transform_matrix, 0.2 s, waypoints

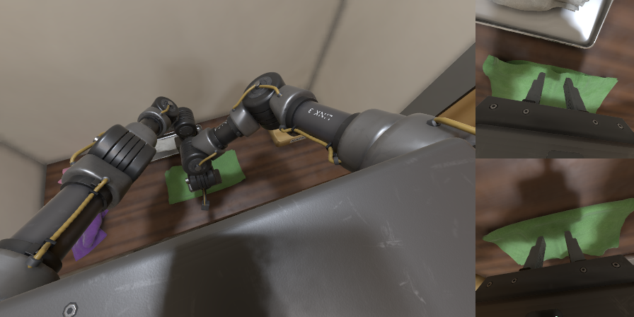R 418 -4 59, 26 -1 -96, 2 100 0, 37. L 552 0 64, -4 -1 -100, -2 -100 1, 36. Base. Camera 110 -21 819, 43 -16 -89, -34 -94 0
right matrix: -0.964 0.017 0.264 0.418 0.016 1.000 -0.007 -0.004 -0.264 -0.003 -0.965 0.059; gripper: 0.037
left matrix: 0.999 -0.015 -0.039 0.552 -0.016 -1.000 -0.009 0.000 -0.039 0.010 -0.999 0.064; gripper: 0.036
base: 0.000 0.000 0.000

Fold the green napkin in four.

right matrix: -0.964 0.017 0.264 0.418 0.016 1.000 -0.007 -0.004 -0.264 -0.002 -0.965 0.059
left matrix: 0.999 -0.015 -0.042 0.552 -0.015 -1.000 0.010 -0.005 -0.042 -0.009 -0.999 0.060
